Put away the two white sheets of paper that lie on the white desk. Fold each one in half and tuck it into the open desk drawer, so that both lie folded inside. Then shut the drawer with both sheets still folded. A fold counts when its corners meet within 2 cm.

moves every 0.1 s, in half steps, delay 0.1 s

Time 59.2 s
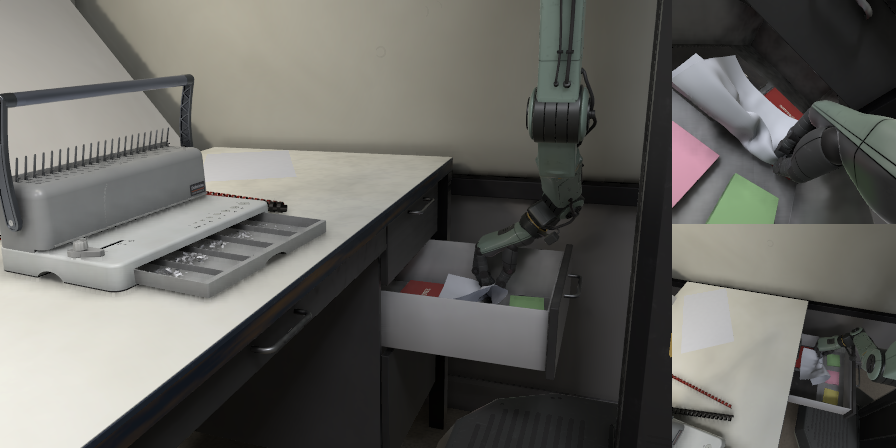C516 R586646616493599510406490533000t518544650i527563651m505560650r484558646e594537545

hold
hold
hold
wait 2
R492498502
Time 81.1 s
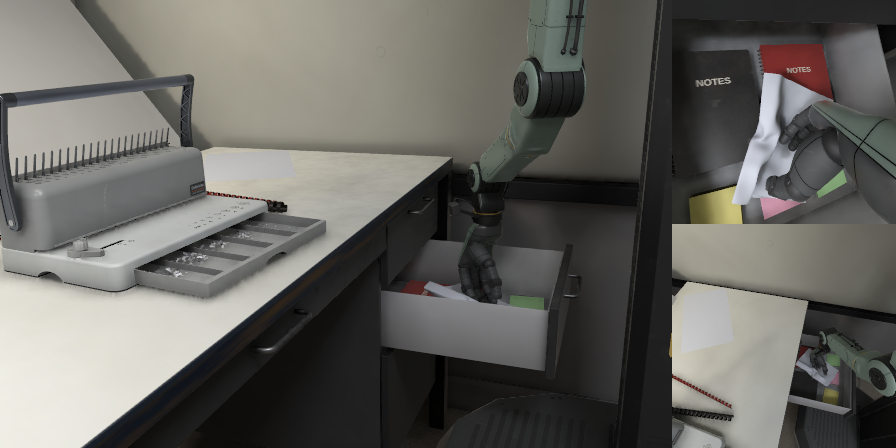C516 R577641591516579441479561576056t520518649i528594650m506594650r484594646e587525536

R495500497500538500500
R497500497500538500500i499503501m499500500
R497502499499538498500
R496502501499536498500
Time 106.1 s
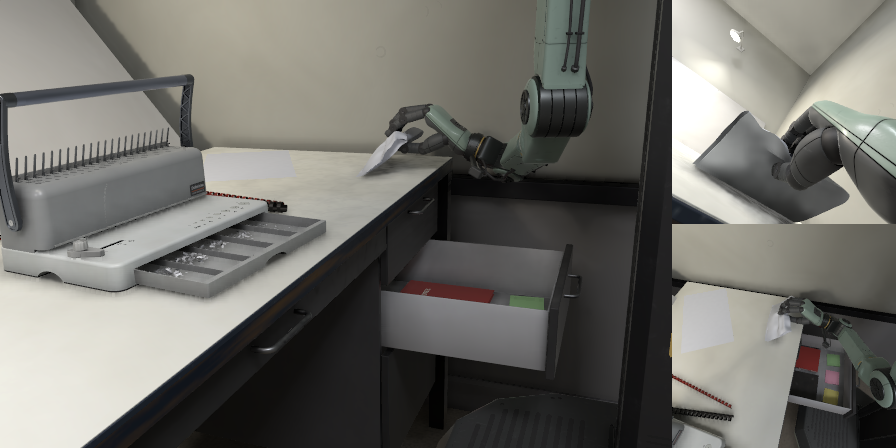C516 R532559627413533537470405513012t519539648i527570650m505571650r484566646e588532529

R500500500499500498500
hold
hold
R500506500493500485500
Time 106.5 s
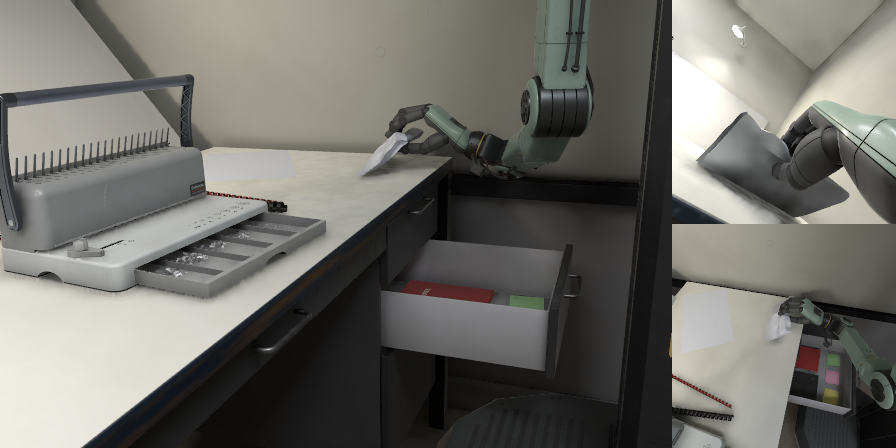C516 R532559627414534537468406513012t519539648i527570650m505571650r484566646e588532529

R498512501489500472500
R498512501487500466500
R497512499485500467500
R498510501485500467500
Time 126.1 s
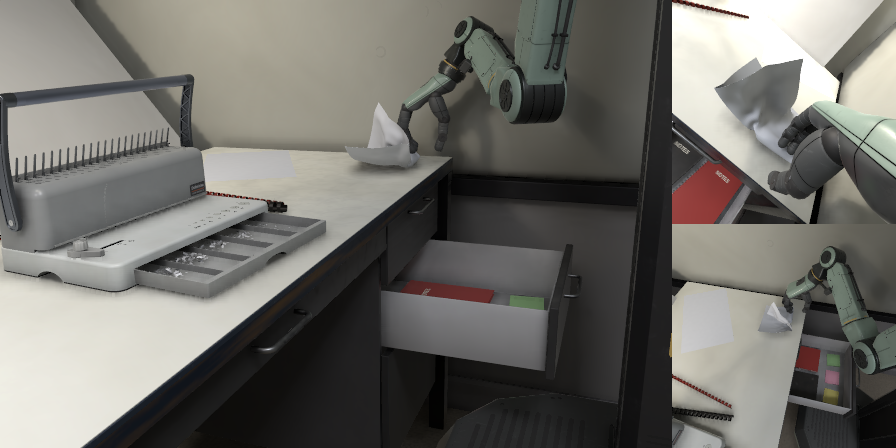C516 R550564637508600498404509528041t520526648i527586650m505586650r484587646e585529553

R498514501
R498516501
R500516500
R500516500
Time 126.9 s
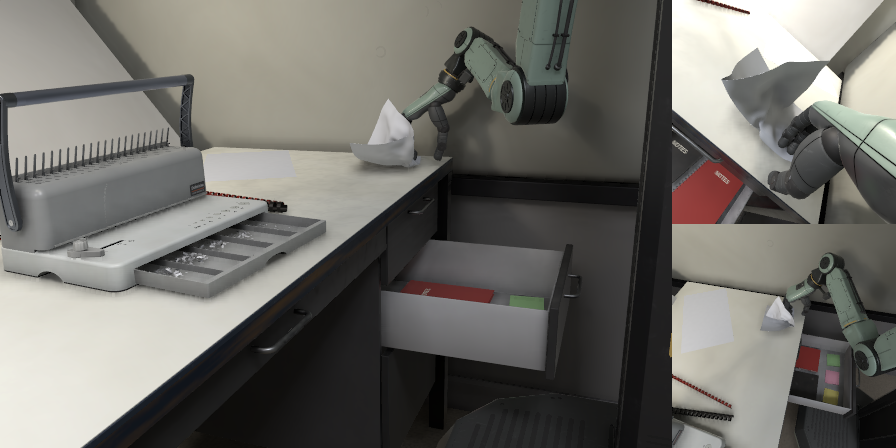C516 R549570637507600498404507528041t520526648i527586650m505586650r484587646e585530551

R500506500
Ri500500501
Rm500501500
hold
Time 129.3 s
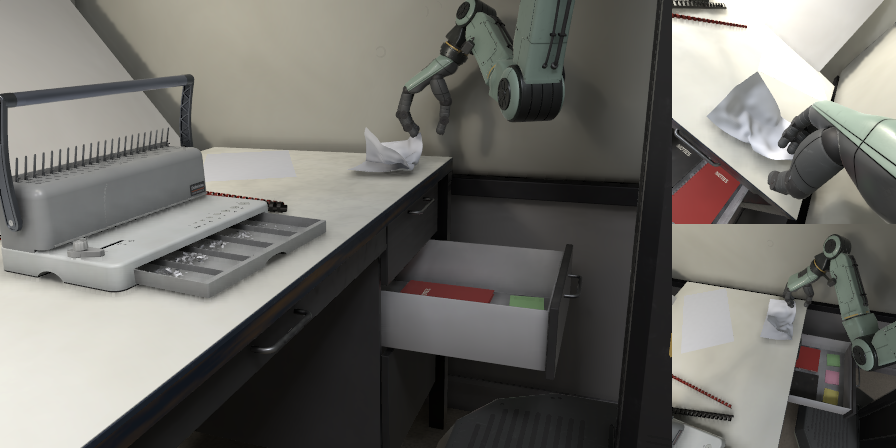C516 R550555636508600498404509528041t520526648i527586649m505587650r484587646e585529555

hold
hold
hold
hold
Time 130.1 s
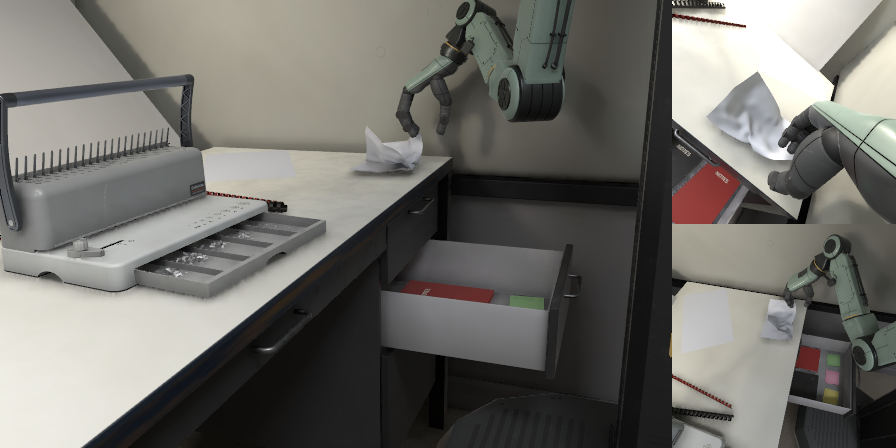C516 R550555636508600498406508532047t520523648i527589650m505590650r484590646e585529553

R492502490503530501500t500489500i500511500m500511500r500511500
R492502490503534501500t500488500i500511500m500511500r500511500
R492502488501534502500t500489500i500511500m500511500r500511500
R492502488501534502500t500491500i500508500m500508500r500508500
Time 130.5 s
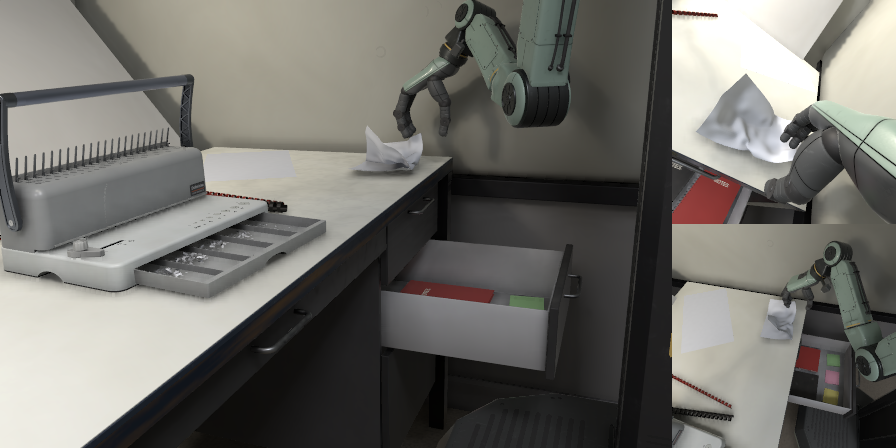C516 R549555634506600497416507553074t520510648i527603650m505603650r484604646e585531545

R490502489503536501500i500505500m500505500r500505500
R490502489503536501500
R492502488503534503500
R492502488503534503500
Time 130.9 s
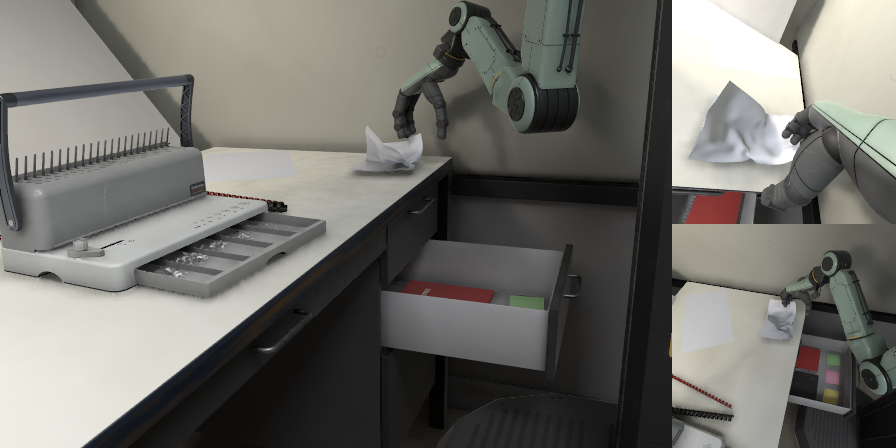C516 R546556631504600496434505574087t520503648i527609650m505609650r484610646e586532536

R492504488503536501500
R492504488503536501500
R491504490503534501500
R491506492503534501500
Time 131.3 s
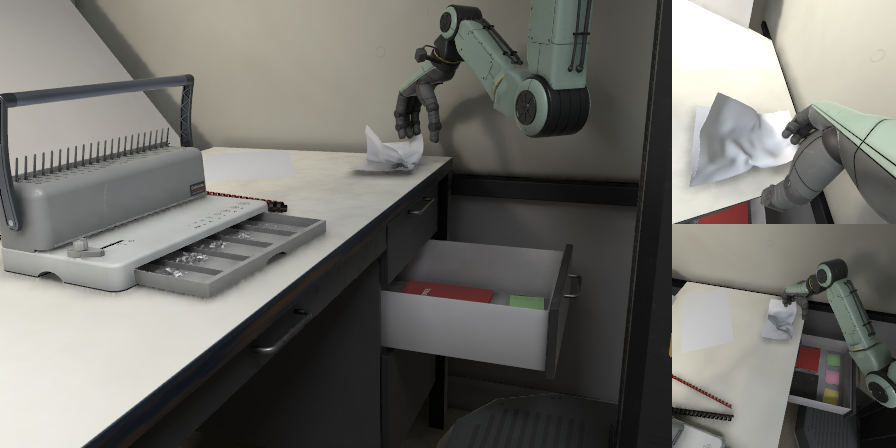C516 R545557629502600497457503590088t520503648i527609650m505610650r484610646e587532530

R491508492503534501500
R491508492502534499500
R491508492502536499500
R491508492503536501500
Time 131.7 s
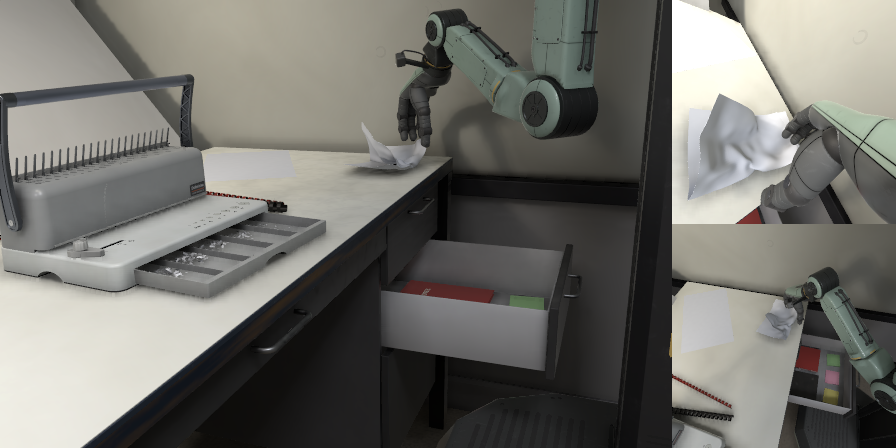C516 R543558627501600499483501598088t520503648i527609650m505610650r484610646e588532528

R491508492503534501500
R491508492502534499500
R491508492502534499500
R494514494502528499500
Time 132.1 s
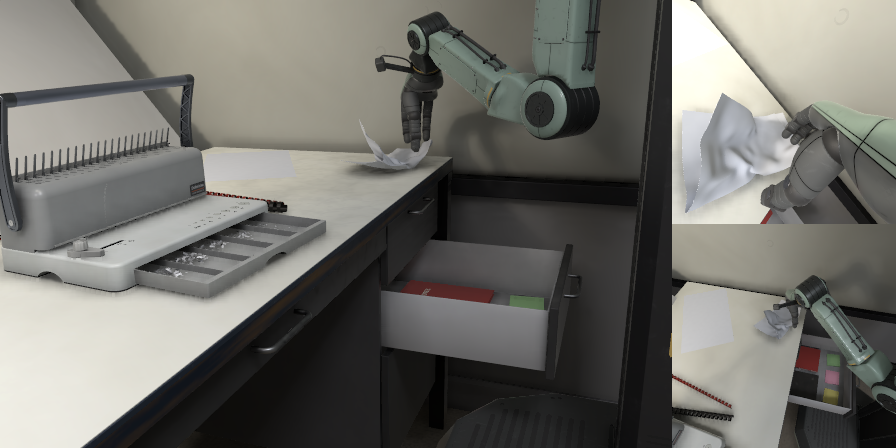C516 R541560626500600501510499599088t520503648i527609650m505610650r484610646e588532528

R494520496502520499500
R497528497500512500500
R500532500
R500534500
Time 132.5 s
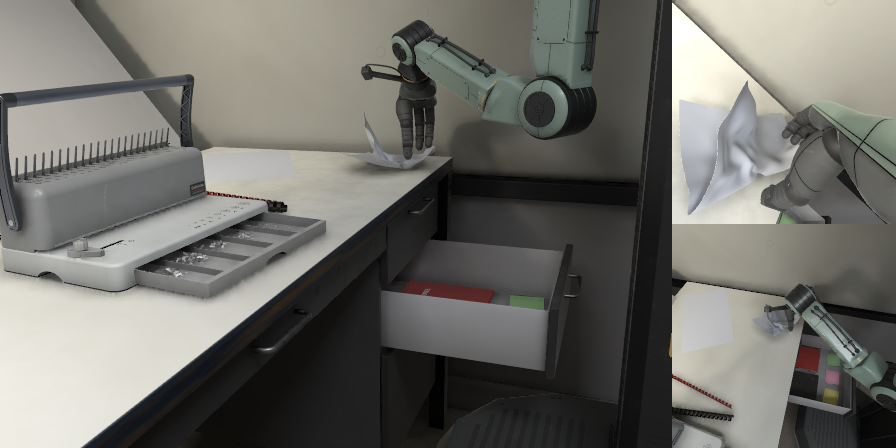C516 R540565625501600502524498597088t520503648i527609650m505610650r484610646e588532528

R500530500
R500524500
R500518500
hold
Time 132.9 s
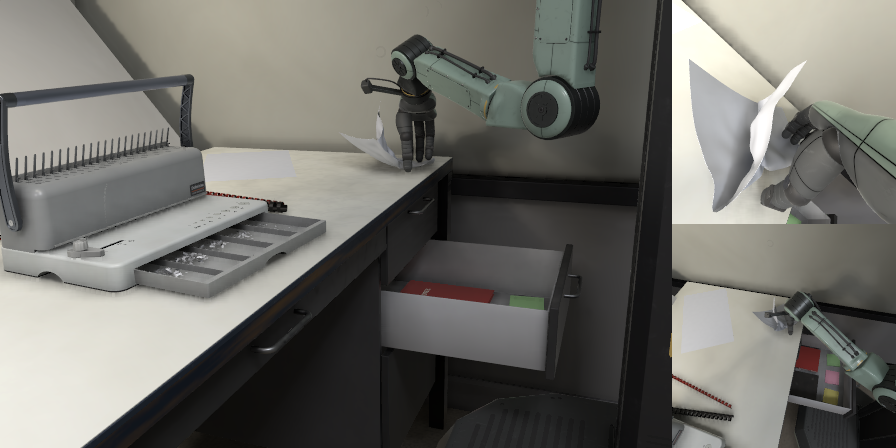C516 R540571625501600501523498597088t520503648i527609650m505610650r484610646e589532527

hold
hold
R500502500
hold
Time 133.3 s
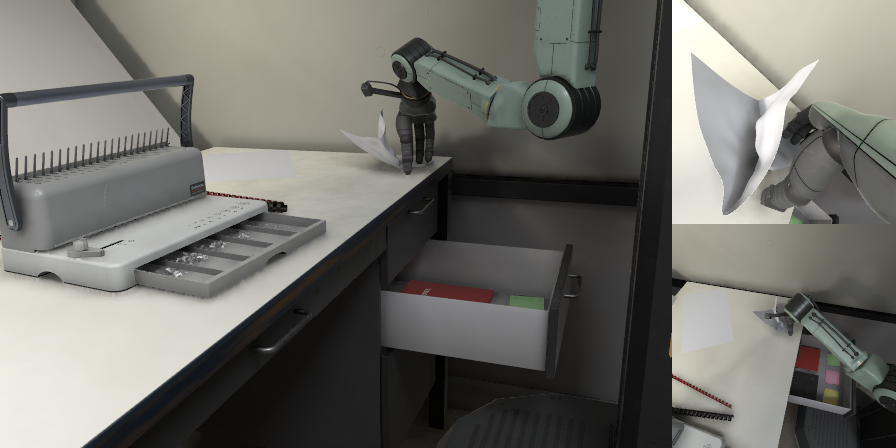C516 R540572625500600502523498597088t520503648i527610650m505610650r484610646e589532527

hold
hold
R500490500t500500501
R500478500
R500472500
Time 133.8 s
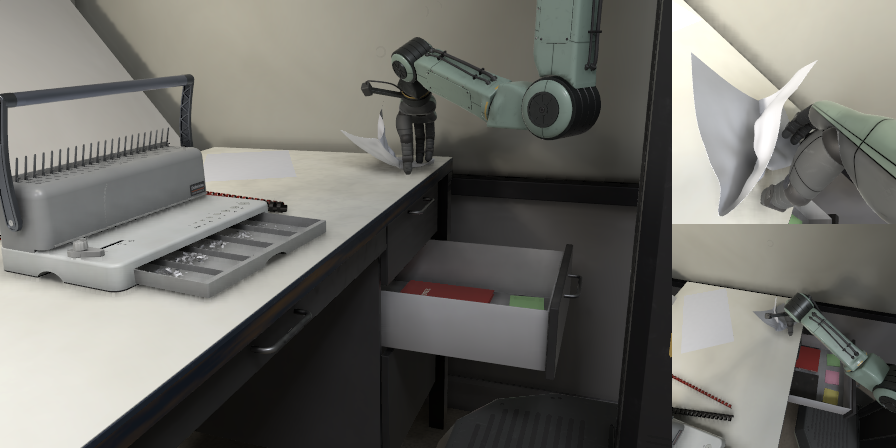C516 R540570625500600502523498597088t519502649i527610650m505610650r484610646e589532528

R500470500500502500500
R500464500500506500500t500500499
R500460500500508500500
R500464500500508500500
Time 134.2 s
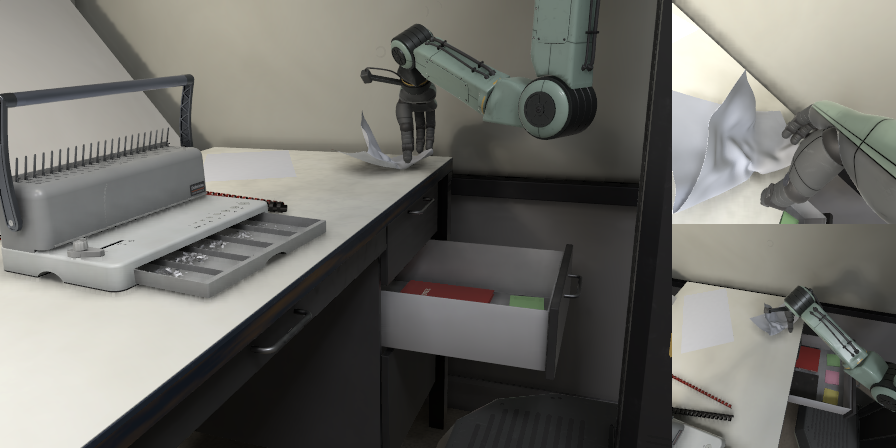C516 R540563625500600502526498596088t520503649i527610650m505610650r484610646e587532530

R500470500500506500500
R498482501500504500500
hold
hold
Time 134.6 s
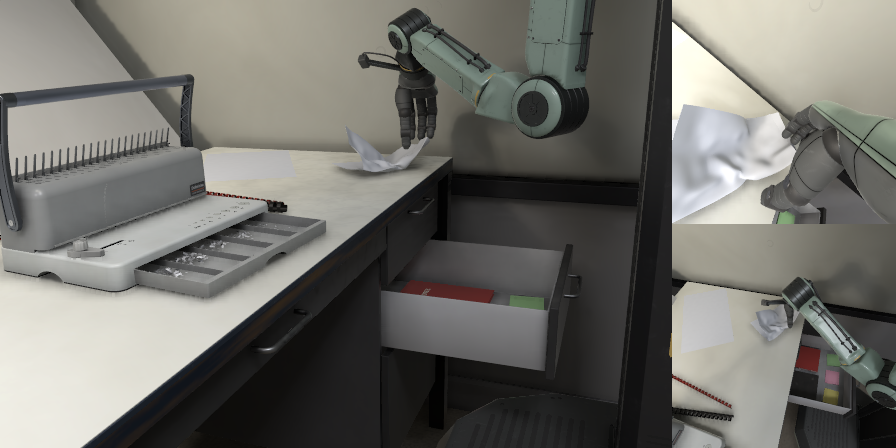C516 R540557625500600502530498595088t520502648i527610650m505610650r484610646e586532532

hold
hold
hold
hold
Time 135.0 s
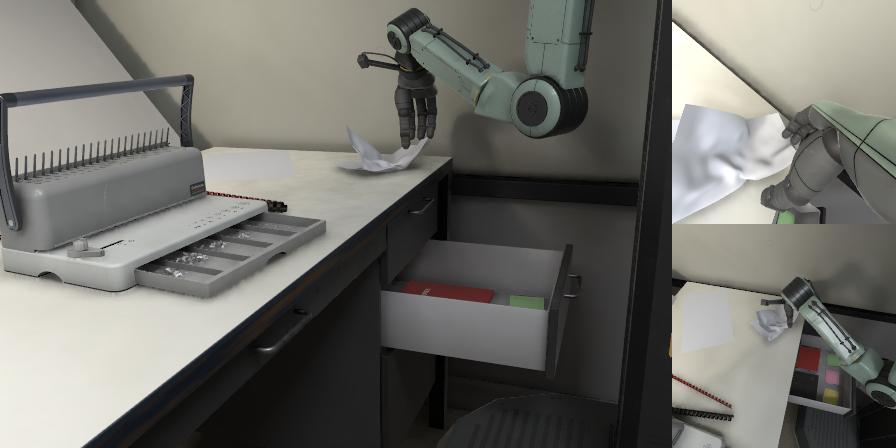C516 R540557625500600502530498595088t520502648i527610650m505610650r484610646e586532532

hold
hold
hold
R496500499500506500500t500502500i500499500m500499500r500499500
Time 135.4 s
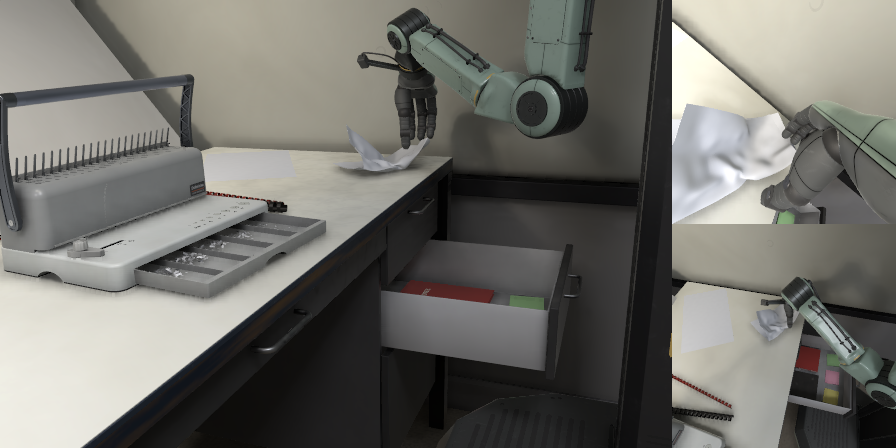C516 R540557625500600502530498595088t520502648i527610650m505610650r484610646e586532532

R491502499502516499500
R484506497501524497500
R480508496501530497500m500499500
R477508495502534499500
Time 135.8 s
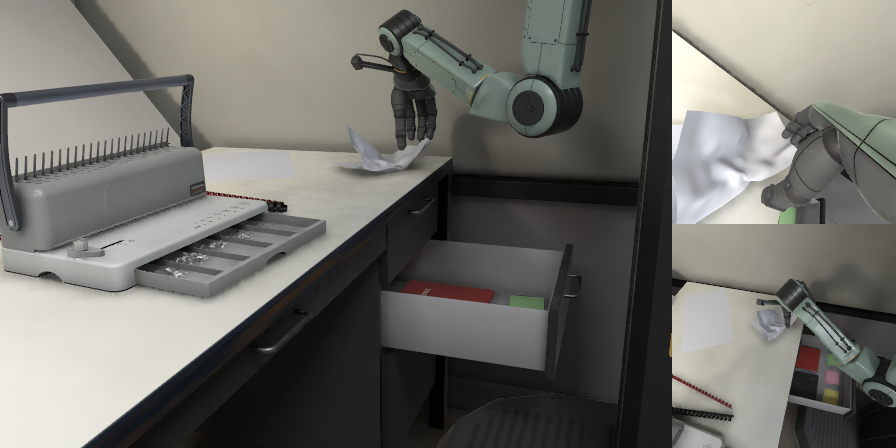C516 R537558624501600503543497590086t520504648i527609650m505609650r484609646e582532535

R477510495502534499500
R480512496501534497500
R482516495501536497500
R486522496501534497500
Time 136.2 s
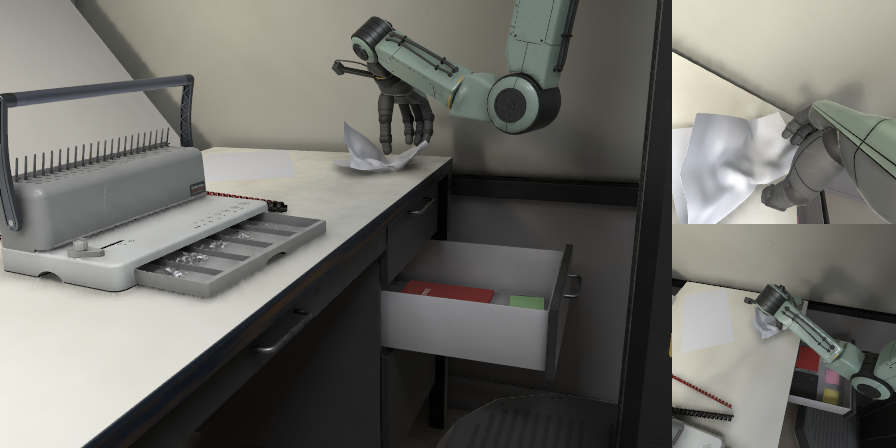C516 R533561623503600504566495575085t520504648i527609650m505608650r484609646e574531541

R491526497501530497500
R495526497500522500500
R497524499499514503500
R500522500
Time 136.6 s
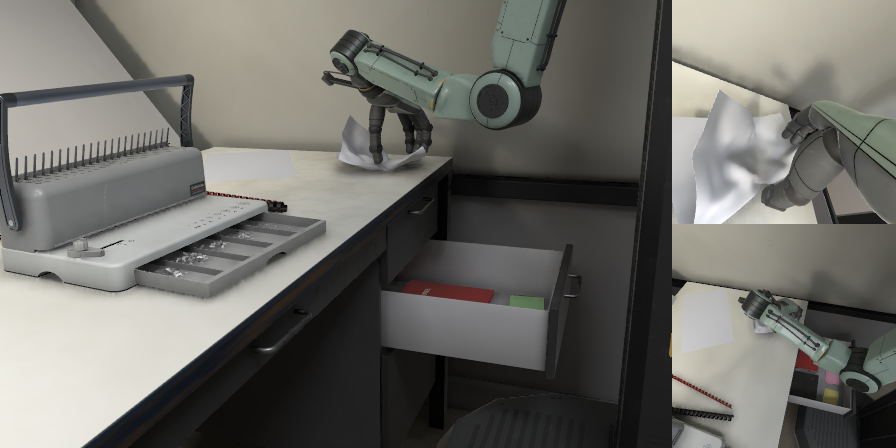C516 R531567623505600504580493560085t520504648i527609650m505608650r484609646e570529544

R500520500497502503500
R500520500496502506500
R501516502496500506500
R502508499
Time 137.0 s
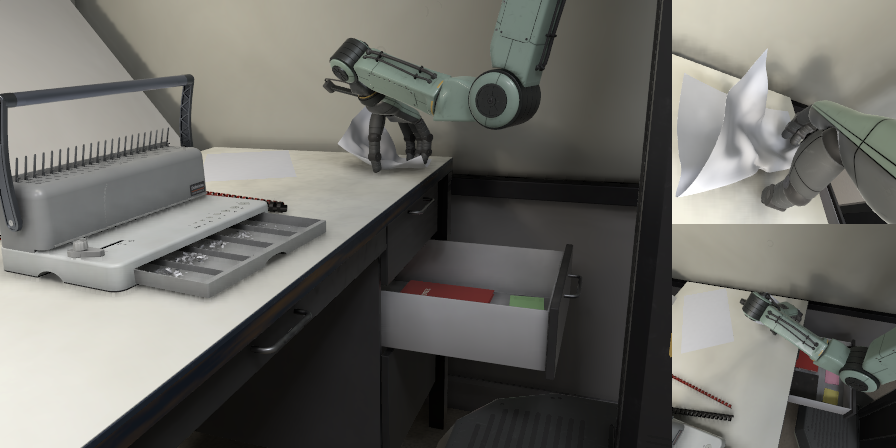C516 R531571623502600502582497558085t520504648i527609650m505608650r484609646e571530544

Rm500501500r500499500
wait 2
Rr501499499
R500502500t500500501
Rm500502501
hold
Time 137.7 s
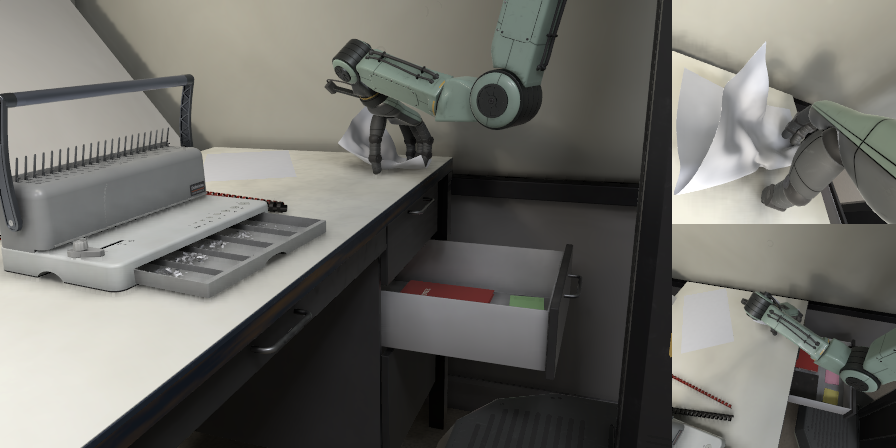C516 R531571623501600501581498558085t520504649i527609650m505607649r484609645e571530544

R500502500499500503500
R500502500497496505500
R501498502494490508500r500499501
R503496503489484512500
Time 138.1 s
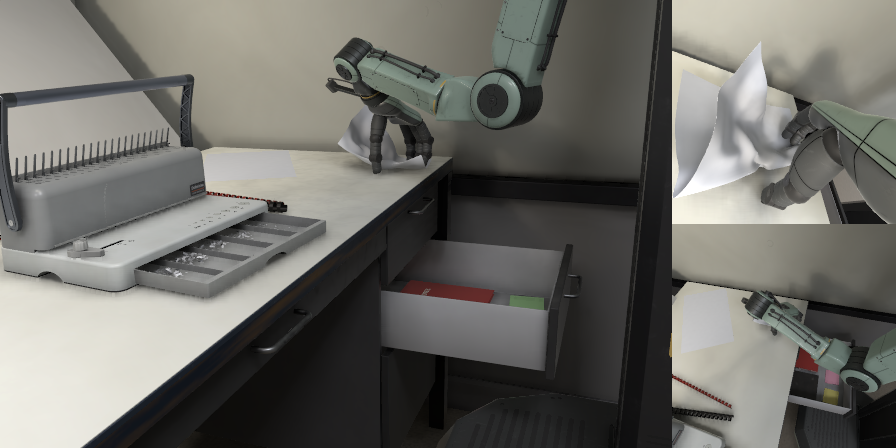C516 R531571623499600500580501560085t520504649i527609650m505608650r484609645e572530544

R503496503489478512500
R503498503492470509500
R503502503497464503500
R505502503499464503500
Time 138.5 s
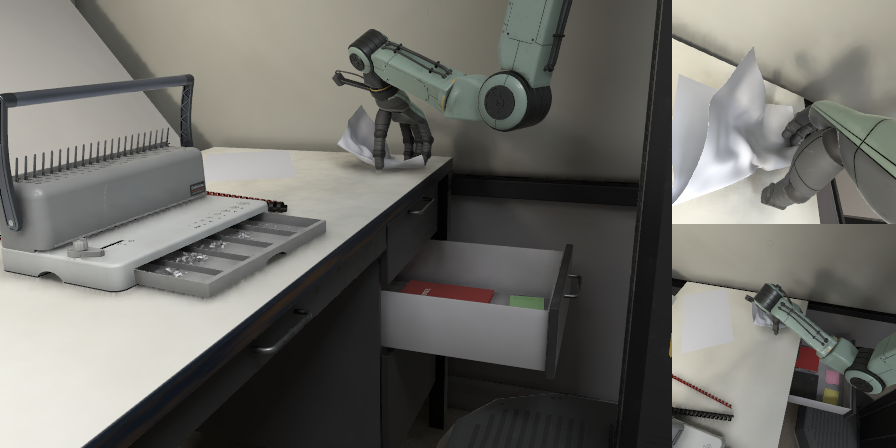C516 R531570623493599492567510574085t520504649i527609650m505608650r484608646e576531541

R505502503499464503500
R508502504498464501500
R506502504498464501500m500502500
R505502503501464502500r501500499
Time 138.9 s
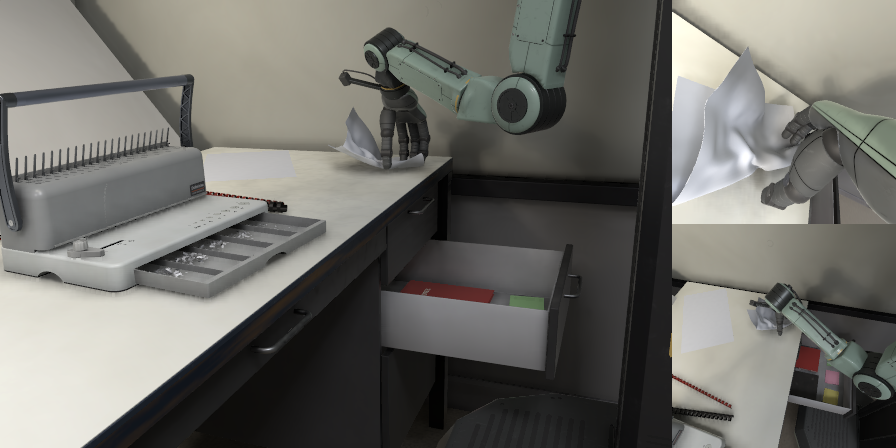C516 R533570624496599490545511589085t520504649i527609650m505608650r484608646e580532538

R505502503501464502500
R506502504499464503500r501501499
R507502508498464501500r500501500
R507502508500466500500m499502500
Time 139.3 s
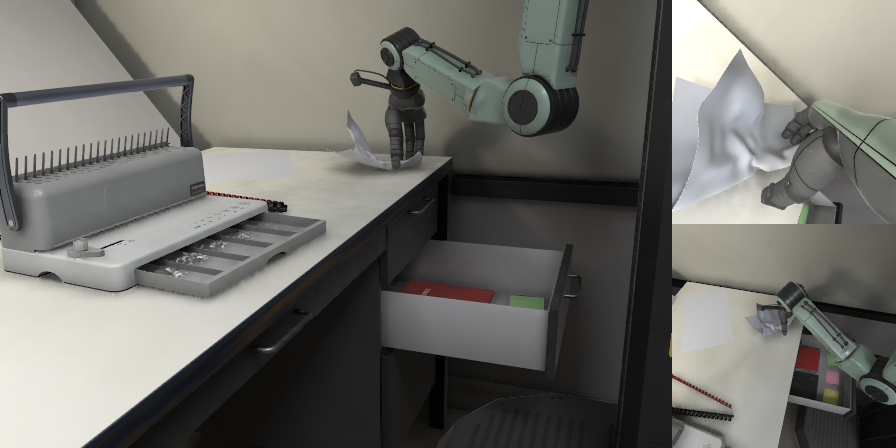C516 R534570625498599488519512598085t520504649i527609650m505608650r484609645e584532534

R507502508500466500500
R507502508500464500500
R508502510501464502500
R509502510501466502500r500499501
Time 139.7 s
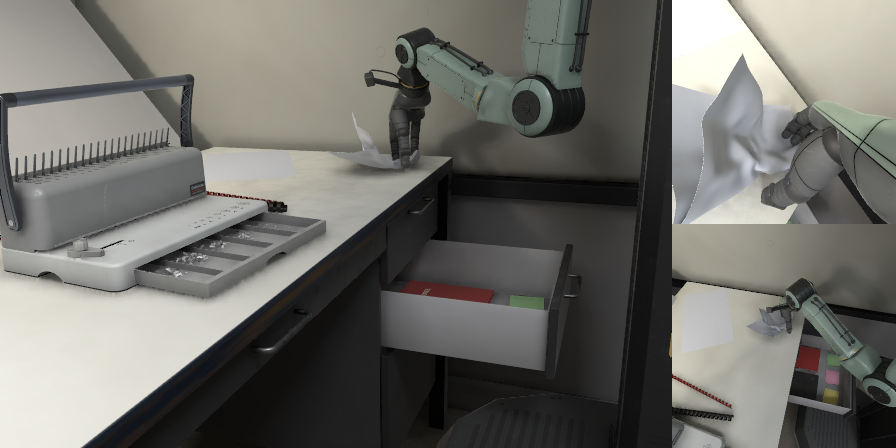C516 R536570627501599488492512599085t520504649i527609650m505608649r484610645e585532533

R509502508500466500500
R507502508500468500500m500502501
R507502508498474501500
R504502505498480501500m501503501r500499500
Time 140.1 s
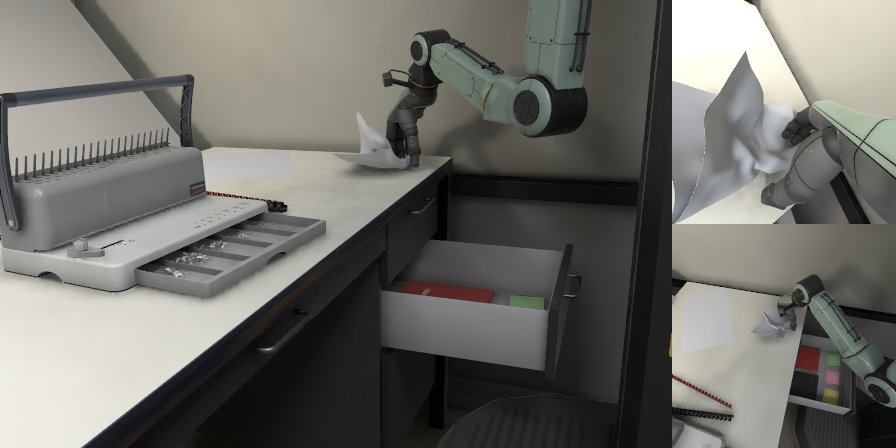C516 R537570629504599489467511594085t520504649i527609650m505608650r484609646e586532533

R501502504500488500500
R501502502r501499499
hold
hold
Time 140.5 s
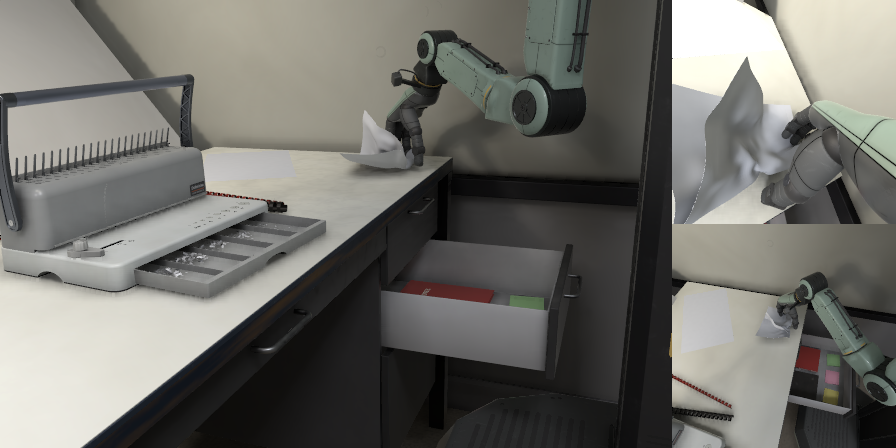C516 R538570629505599490460511591085t520504649i527609650m506608650r484609645e586532534

hold
Rr500499500
R500494500m499502500e499490503
R500478500e499474503
R500464500e499462503
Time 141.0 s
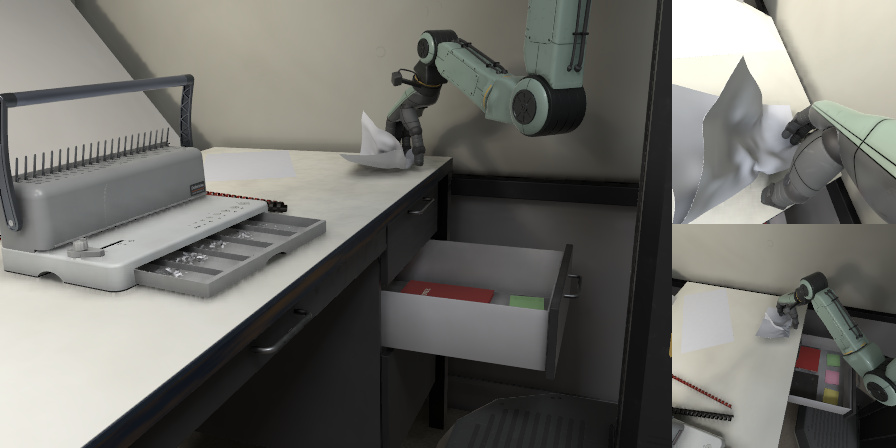C516 R538569629505599490460511591086t520504649i527609650m505610650r484608645e586529534

R500458500m500499500r500501500e499458503
R500464500m500498500e499462503
R500478500e501476502
R500494500
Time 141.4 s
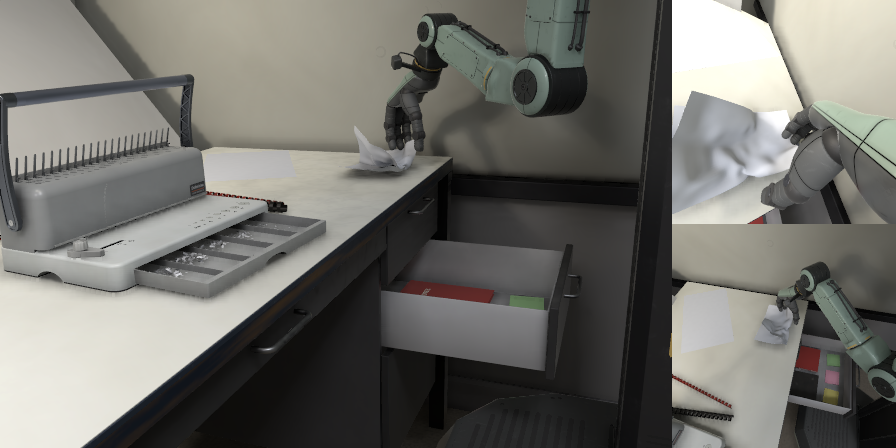C516 R538560629505599489461512591086t520504649i527609650m505609650r484609645e586522534

hold
hold
hold
hold
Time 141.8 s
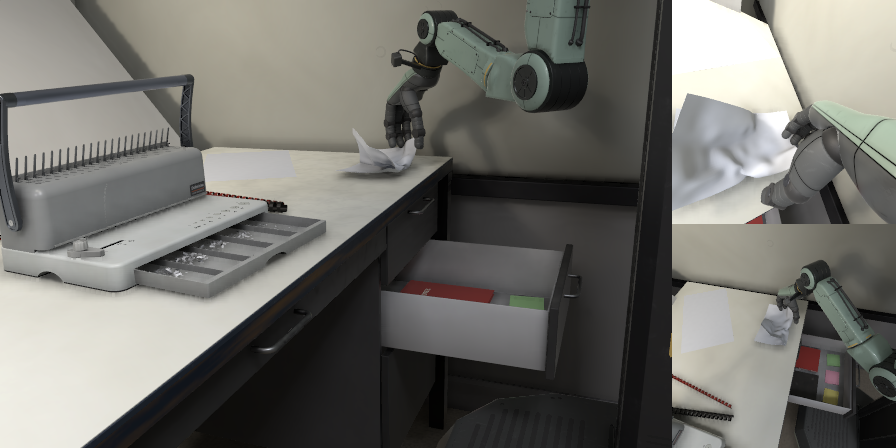C516 R538560629505599489461512591085t520504649i527609650m505609650r484609645e586522534

R497498499495504497500
R497494499491510497500
R496492499484518497500
R493492498480522496500
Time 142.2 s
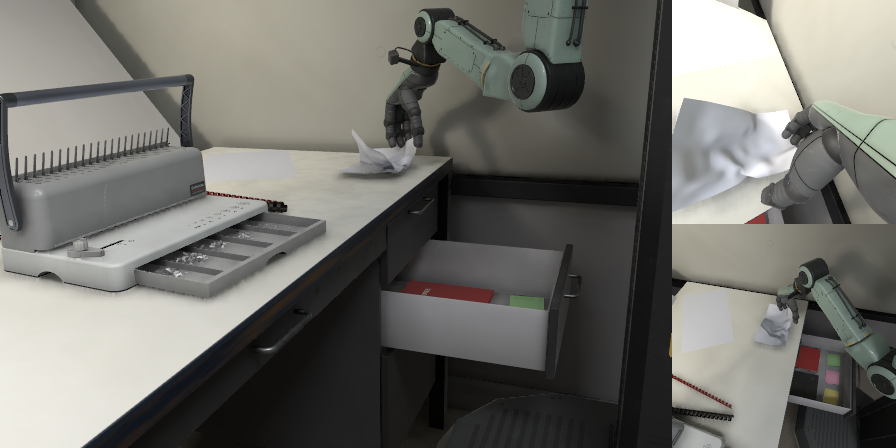C516 R538559629505599484466517593085t520504649i527609650m505609650r484609645e584522538

R493490498479524494500
R495488497477526493500
R493488498477526495500
R493492498480528496500
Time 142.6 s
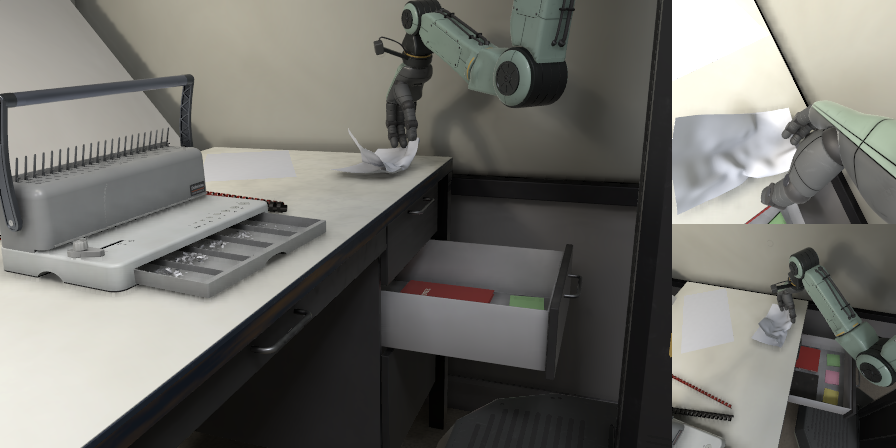C516 R536557627504594467485533593085t520504649i527609650m505609650r484609645e579520547

R495496497482530497500
R496498499484530501500
R494498500486532502500
R496500499488532502500
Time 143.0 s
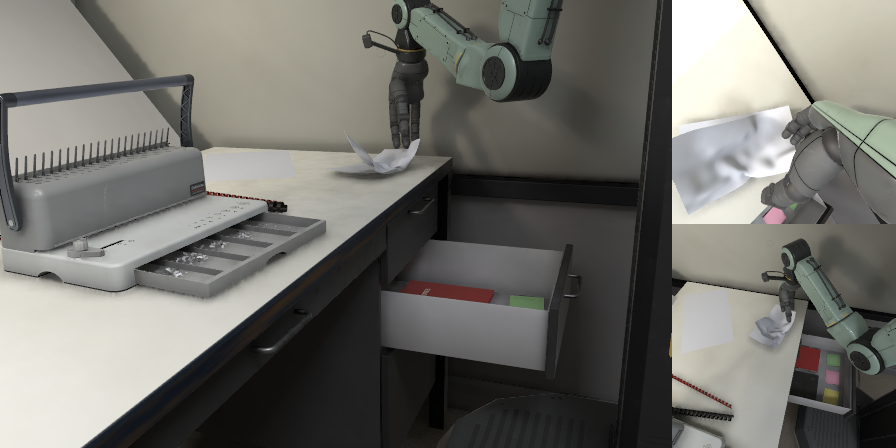C516 R535556627495589454507546589085t520504649i527609650m505609650r484609645e576518553

R496500499490530501500
R496500499490526501500
R497500499492518501500
R500500500496512499500
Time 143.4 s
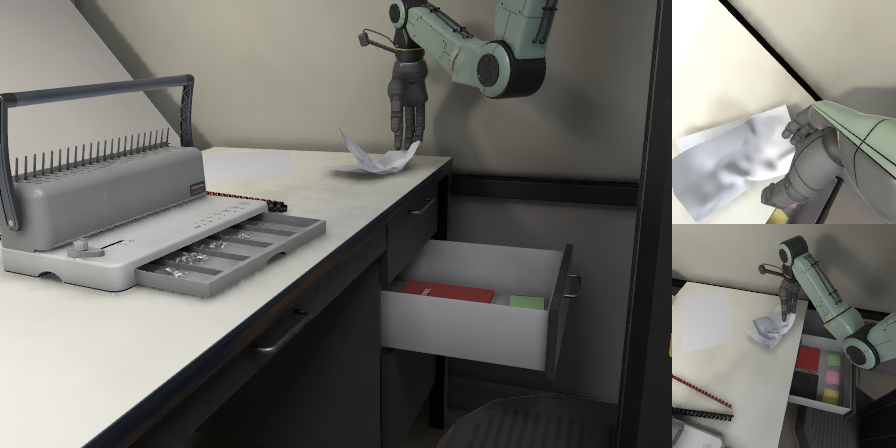C516 R533556626484585450525553581085t520504649i527609650m505609650r484609645e575518556

R500500500
hold
hold
hold
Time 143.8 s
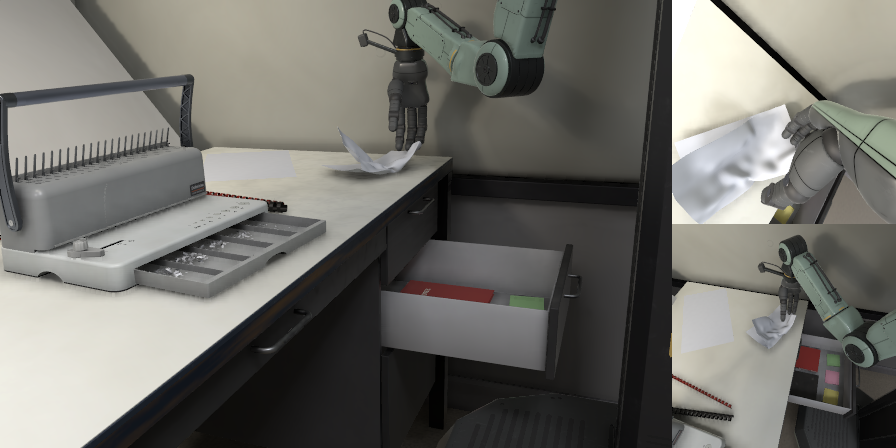C516 R533556626482584449528554579085t520504649i527609650m505609650r484609645e575518556

hold
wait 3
R496500495502506499500
R492500490504514499500
R486502483506522498500
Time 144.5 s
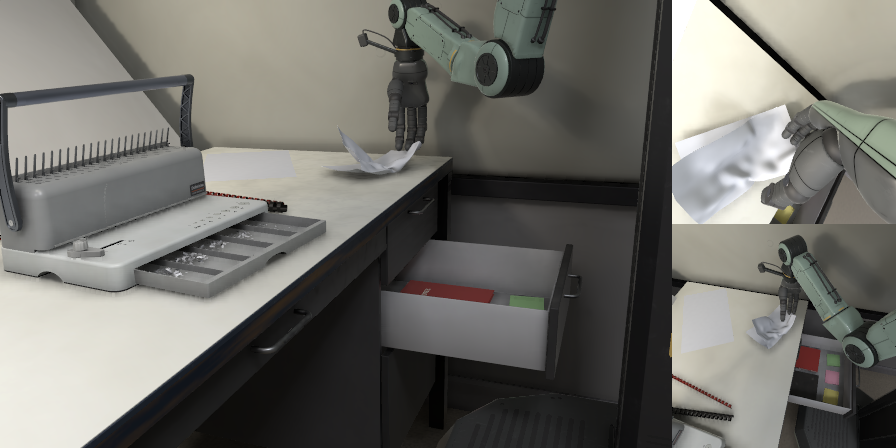C516 R532556626481585451531553579085t520504649i527609650m505609650r484609645e575518555

R482502478507528496500
R481504479507530496500
R481506479506532498500
R482508478500534500500
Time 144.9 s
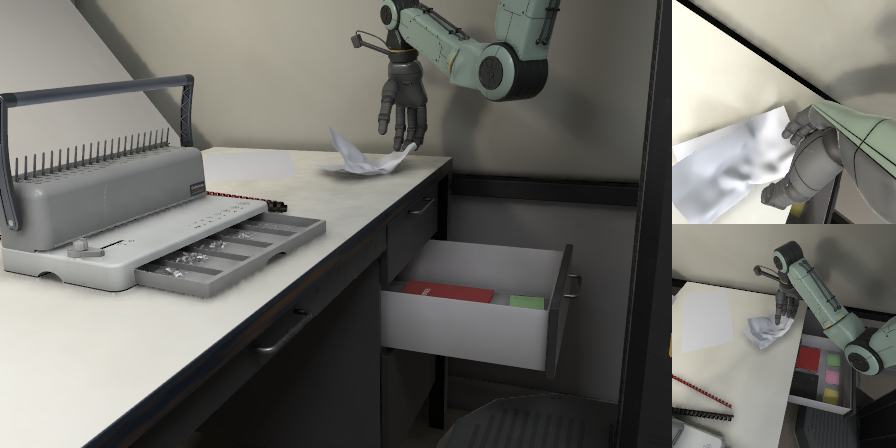C516 R528557622473588460549548573085t520504649i527609650m505609650r484609645e575519549

R484508482497532503500
R488514489496524506500
R494520496494516506500
R500522500494508506500
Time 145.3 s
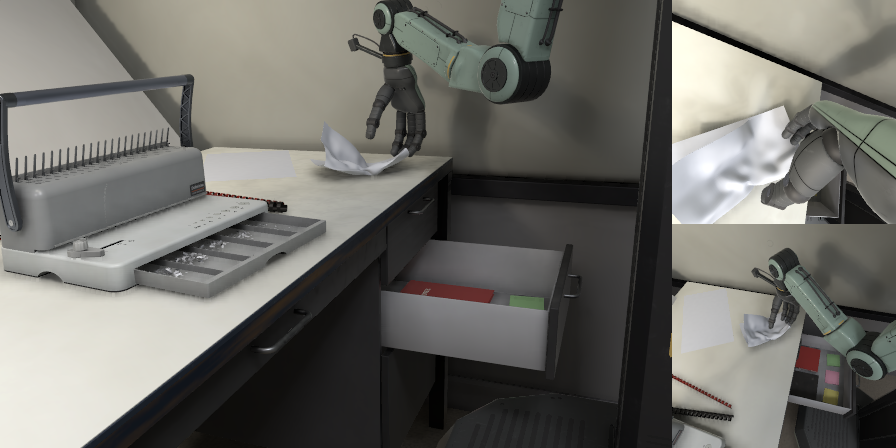C516 R525559619463586465562551560085t520504649i527609650m505609650r484609645e575519548

R503524503495502504500
R503522501497500503500
R500516500
R500508500
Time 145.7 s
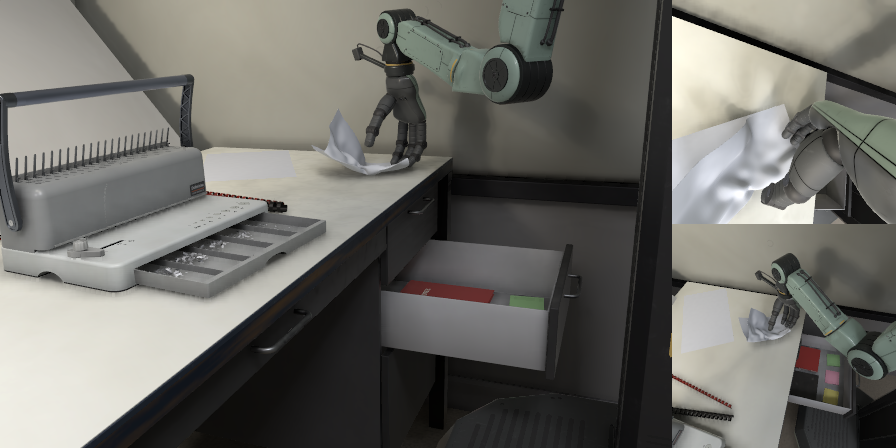C516 R525564619460584463562555557085t520504649i527609650m505608650r484609645e576520548

R500502500
hold
hold
hold
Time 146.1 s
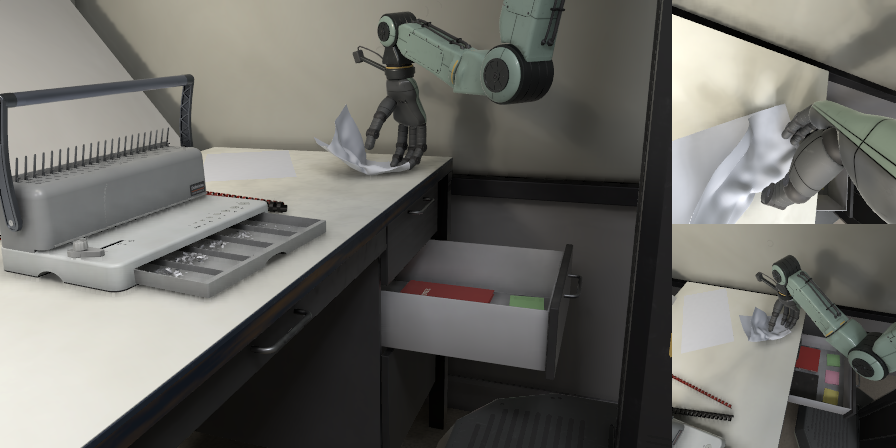C516 R525565619460584464562554557085t520504649i527608650m505608650r484609645e576520548

hold
Ri500500501
hold
R501502502500494500500
